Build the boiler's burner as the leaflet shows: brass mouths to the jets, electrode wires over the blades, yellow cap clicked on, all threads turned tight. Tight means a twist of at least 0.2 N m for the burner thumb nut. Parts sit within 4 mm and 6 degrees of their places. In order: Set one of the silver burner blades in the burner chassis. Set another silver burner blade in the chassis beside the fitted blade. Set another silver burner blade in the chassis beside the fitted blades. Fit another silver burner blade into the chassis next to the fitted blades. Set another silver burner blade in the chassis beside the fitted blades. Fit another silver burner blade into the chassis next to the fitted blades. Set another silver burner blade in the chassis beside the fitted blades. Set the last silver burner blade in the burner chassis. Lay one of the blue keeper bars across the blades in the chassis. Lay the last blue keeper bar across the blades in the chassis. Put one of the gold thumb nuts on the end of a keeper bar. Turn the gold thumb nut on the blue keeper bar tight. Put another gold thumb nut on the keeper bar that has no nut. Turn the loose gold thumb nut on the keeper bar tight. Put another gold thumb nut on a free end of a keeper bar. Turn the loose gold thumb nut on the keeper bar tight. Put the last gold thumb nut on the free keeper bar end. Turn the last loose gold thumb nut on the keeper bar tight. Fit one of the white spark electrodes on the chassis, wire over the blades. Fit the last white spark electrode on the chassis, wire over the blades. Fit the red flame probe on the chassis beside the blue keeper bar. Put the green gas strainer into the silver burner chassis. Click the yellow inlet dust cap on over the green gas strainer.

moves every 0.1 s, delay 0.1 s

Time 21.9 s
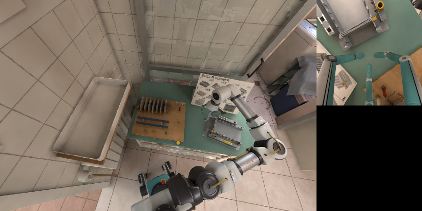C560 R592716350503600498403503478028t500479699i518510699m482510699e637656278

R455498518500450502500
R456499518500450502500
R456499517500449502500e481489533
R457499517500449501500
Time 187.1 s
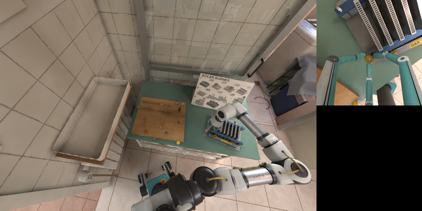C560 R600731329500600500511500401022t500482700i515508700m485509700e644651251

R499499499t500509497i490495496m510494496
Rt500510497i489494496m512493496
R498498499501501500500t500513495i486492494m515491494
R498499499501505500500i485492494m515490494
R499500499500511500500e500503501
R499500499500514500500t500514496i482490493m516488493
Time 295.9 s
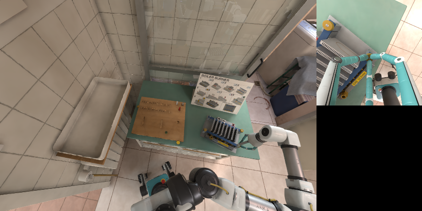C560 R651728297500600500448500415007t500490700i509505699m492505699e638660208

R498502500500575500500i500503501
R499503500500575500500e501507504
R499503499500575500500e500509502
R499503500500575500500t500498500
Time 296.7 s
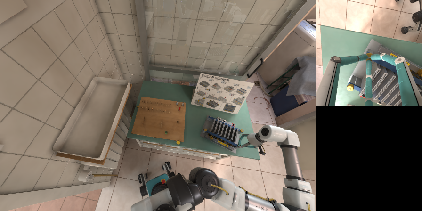C560 R651728297500600500419500558008t500489700i508506699m491504699e638663208

R499503499500566500500e500508502
R499503500500554500500t500500501m498502501
R499502500500535500500
Ri502501501m498502501
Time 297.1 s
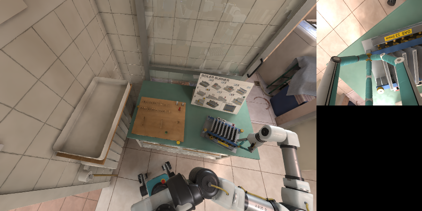C560 R651728297500600500483500599008t500489700i508506699m491504699e638664208

R499503500m498502501
Rt500501500
Ri502500501
R499502500
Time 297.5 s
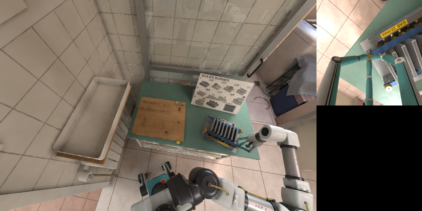C560 R651728297500600500498500600008t500489700i508506700m491505700e638664209

R499499500i503500501
R499495500500498500500m499501501
R499495500500486500500e501501503
R499495500500470500500i501500500e501501502
R499497499500452500500i499500499m501499499e501499502
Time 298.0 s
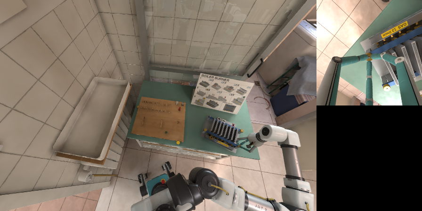C560 R651727296500600500489500599010t500490700i511506700m489506701e637664208

R499498499500438501500
R499499499500430501500m501499499e501496502
R499499500500427500500i499500500
R499499500501426500500e501498503
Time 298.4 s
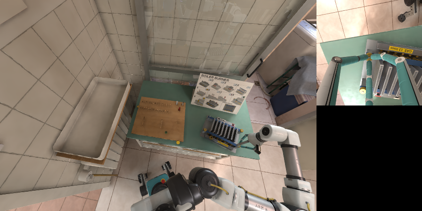C560 R651727297500600500426500568009t500490700i510506699m491505699e637662208

R499498500500426500500e501498501
R499499499500426500500
R499499499500426500500e501498503
R498499499500426500500
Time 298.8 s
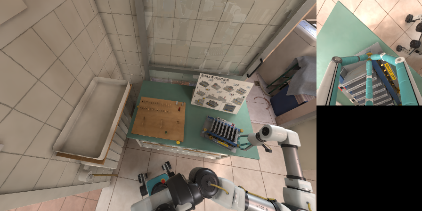C560 R651728297500600500401500487008t500490700i509506700m491505699e637661208

R499499499500427500500e501498503
R499499499500427500500e501499503
R499499500500426500500
R499499500500426500500e501500503
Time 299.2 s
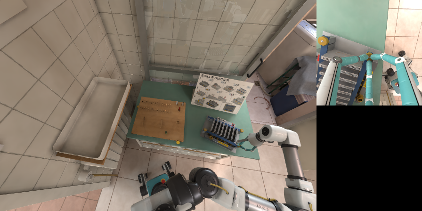C560 R651727296500600500447500415008t500490700i509506700m491505699e637660208

R499499500501426500500
R499499500500426501500e501501502
R499499499500426500500
R499499499500426500500e501500503
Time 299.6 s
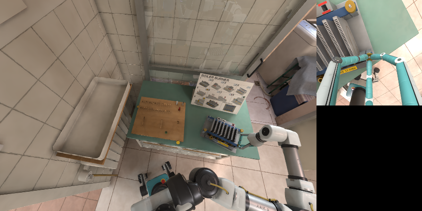C560 R651727297500600500531500405008t500490700i509506700m491505699e637659208

R499499499500426500500
R499498499500426500500e501501503
R499498499500426500500
R499499500500426501500e501502503
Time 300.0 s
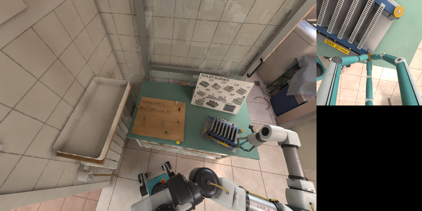C560 R651728297500600500593500464008t500490700i509506700m491505699e637658208

R499499500500427501500
R499499500500427500500e501502503
R499499500500428500500
R499499499500436500500e501501502
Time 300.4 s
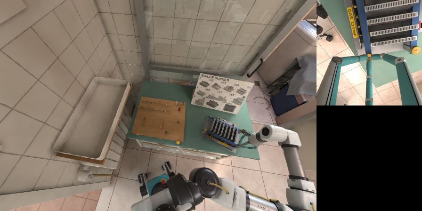C560 R651727297500600500588500548008t500490700i509506700m491505699e637657207

R499500499500447500500
R499502500500467500500
R499505499500486500500
R499505499500510500500e501505503
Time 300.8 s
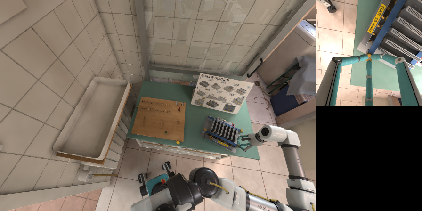C560 R651728297500600500548500588008t500490700i509506700m491505699e637657208

R500503499500529500500e501506503
R500503500500549500500t500499500i500499500
R500503500500563500500e501505504
R499503499500571500500
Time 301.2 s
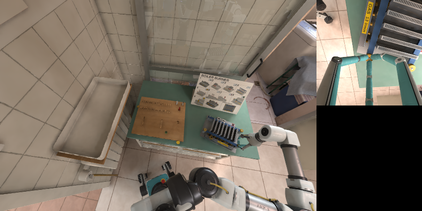C560 R651729297500600500575500566008t500490699i509505699m491505699e638658208

R499503499500574500500t500499500e500506501
R499503499500575500500e500506501
R499503499500575500500
R499503499500575500500m499499501e501505504
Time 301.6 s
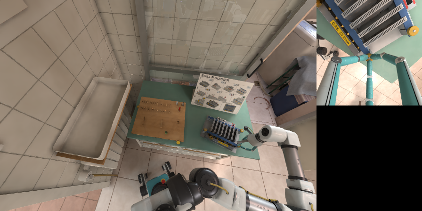C560 R651728297500600501599500486008t500490699i510505699m492506699e638658208

R499503499500575500500t500502499i496499499m503497499e501506503
R499503499500575500500t500506498i491496497m508495497
R499503500500575500500t500508497i488495496m510493496e501506503
R498502500500575500500t500507498i488495496m510492496
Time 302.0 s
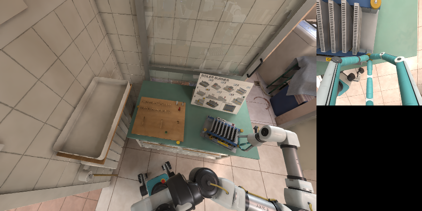C560 R651729297500600500552500415001t500494698i508502698m495504698e637660208

R497501499500575501500t500495502i501504502m495502502e500507502
R498501499500575501500i502506503m493501503e500508502
R499501499500576500500i502505502m494501502
R499502499499576500500i501506502m495501502e501506503
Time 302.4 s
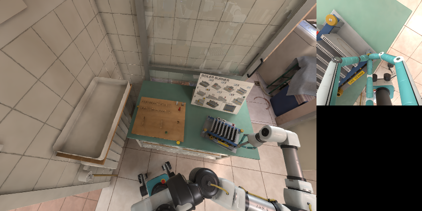C560 R651728297500600501468501405003t500492698i508501698m495505698e638661207

R499502499499575500500i502507502m495501502e501506503
R499502499500575500500t500497501m495501502e501507504
R499503499500575500500i503506502m494501502e500509502
R499503499500575500500t500497502i503506502m494501502
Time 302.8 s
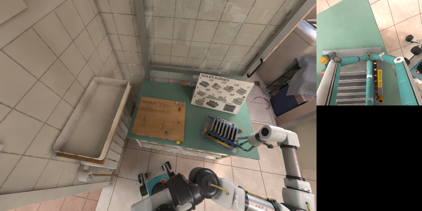C560 R651729297500600500407500464004t500491699i508503699m493505699e637662208

R499503499500575500500i503507502e500508502
R499503500500575500500m494502502
R499503499500576500500t500497501i503505502m495502502e500510503
R499503500500575501500m495502502
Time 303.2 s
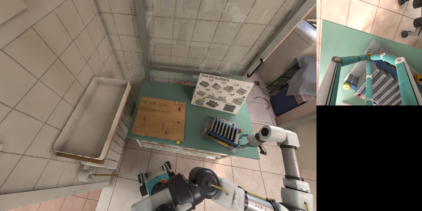C560 R651729297501600500413500549007t500491699i508506699m491505699e637664208

R498503500500574501500t500496501i504504502e500511504
R499503500500565501500i504503502
R499503499500554500500m496503502e500508503
R499503499500534500500
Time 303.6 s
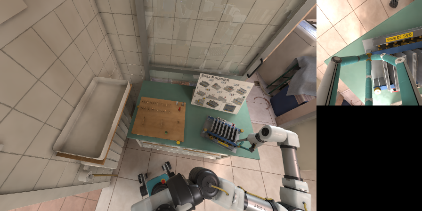C560 R651728297500600500476500597009t500489700i508507699m490504700e637666209

R499503499500518500500m497504502
Ri504502502
hold
hold
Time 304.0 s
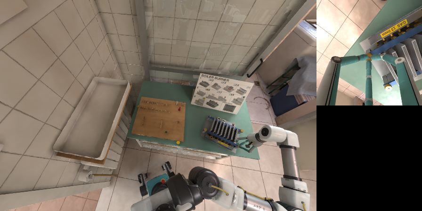C560 R651729297500600501498499600009t500489700i509506700m490504700e637667209

R499499499t500498501i504501502
R499496499499498500500
R499495500499486500500m498504501
R498496500500470500500t500502499i503500500m500501499e501498502
R499497500500452500500i498498499m503498499e501498502
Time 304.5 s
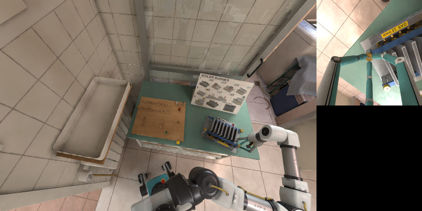C560 R651728297500600500489500599015t500487701i512507701m488508701e637666209

R499499499500438500500i497498498m503497499
R499499499500430500500e501495501
R499499500500427500500e501496501
R499499499500427500500
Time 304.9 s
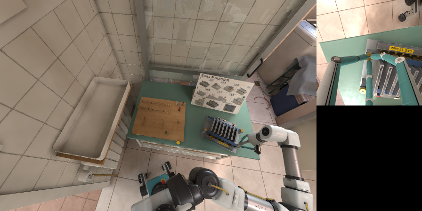C560 R651728296500600500426500568009t500489700i509505699m491505700e637665208

R499499499500426500500e501496502
R499499499500426500500
R499498500500426500500e501498502
R499499500500426500500
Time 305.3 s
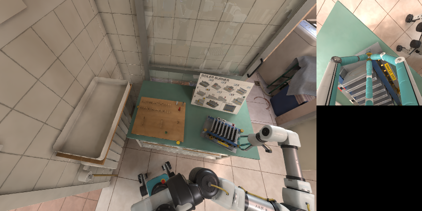C560 R651728296500600500401500487009t500489700i509505699m491505700e637663208

R499499500500426500500e501499502
R499499499500426500500
R499499499500426500500e501499502
R499499499500426500500
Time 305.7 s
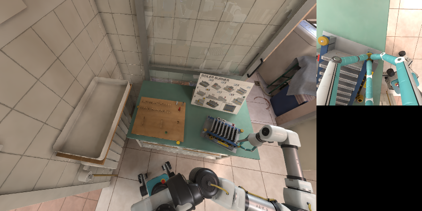C560 R651728296500600500457500410009t500489700i509505699m491505700e637661208

R499499500500426500500e501500502
R499499500500427500500
R499499500500427500500e501500503
R499499499500426500500e501498503
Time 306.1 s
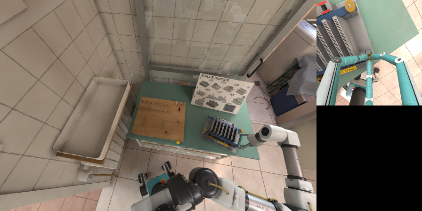C560 R651728297500600500531500405009t500489700i509505699m491505700e637660208

R499498499500426500500e501500503
R499498499500426500500
R499499499500426501500e501499502
R499499499500426501500e501500503
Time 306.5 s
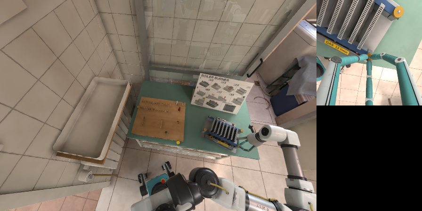C560 R651728297500600500593500463009t500489700i509505699m491505700e637659208

R499499500500426500500
R499499500500426500500e501499503
R499499500500428500500
R499499500500436500500e501502503
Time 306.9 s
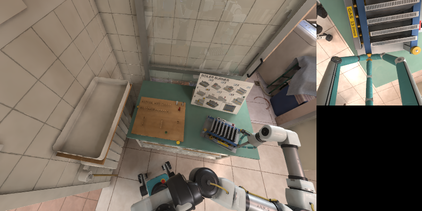C560 R651728297500600500588500548009t500489700i509505699m491505700e637658208

R499499500500448500500
R499502499500467500500
R499505499500486500500
R499505499500509500500e501505503
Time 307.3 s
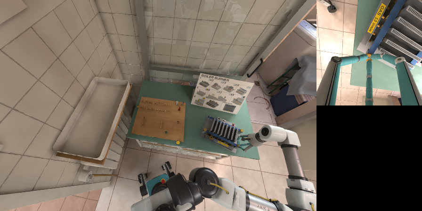C560 R651728297500600500548500588009t500489700i509505699m491505700e637658208

R499504499500529500500e501506503
R499504499500549500500e501506504
R499503499500563500500e501504504
R499503500500571500500e501504504
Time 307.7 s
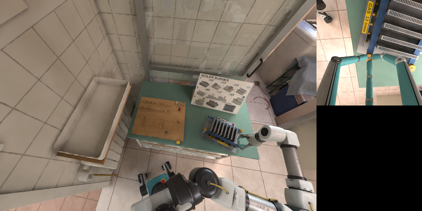C560 R651729297500600500575500566008t500490699i510505699m491506699e638659208

R499503500500575500500e501504504
R499504500500575500500m499499500e501505503
R499504500500575500500i499500500e501506503
R499503499500575500500i499500501e500507501
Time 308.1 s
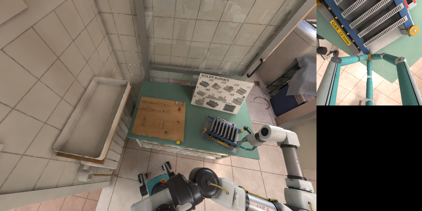C560 R651729297500600500599500486008t500490699i509506699m491506699e638659208

R499503499500575500500i499499501m499498501
R499503499500575500500e500506502
R499504499500575500500
R499504500500576500500e501508503
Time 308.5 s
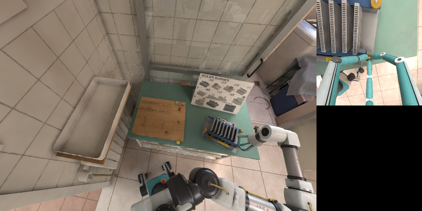C560 R651728297500600500553500415008t500490699i509505699m491506699e638660208

R498504500500576500500t500500501e501507504
R498504500500575500500e500510502
R498504500500575500500i498500501e500508502
R499504500500575500500e500508502
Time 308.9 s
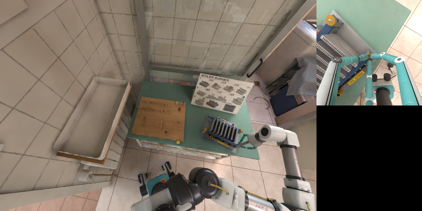C560 R651729297500600500468500405008t500490700i510505700m492505699e638662208

R499504500500575501500t500499500m498498500e500508502
R499504500500575501500i497501500m498499500e500509502
R499504500500575500500t500499500e500509502
R499504500500575500500m500501500e500508502
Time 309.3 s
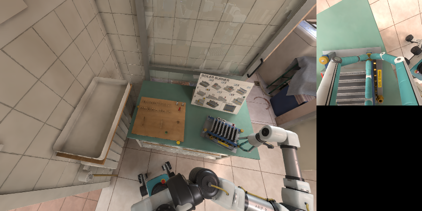C560 R651728297500600500407500464008t500490700i510504700m490503699e638664208

R499504500500575500500i497502500e500508502
R499504500500575500500m500502500e500507502
R499504500500576500500e501493501
R499504500500576500500i496502500e501492500
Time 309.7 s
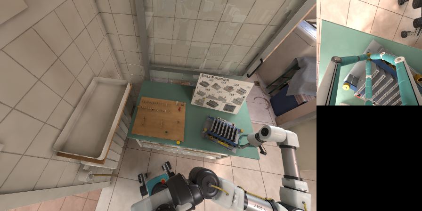C560 R651729297500600500413500549008t500490700i510504699m490504699e638666209

R499504500500574500500i496503500m501502500e501494501
R499504500500565500500e501502503
R500504500500553500500m501502501e500506501
R499504500500534500500e500506501
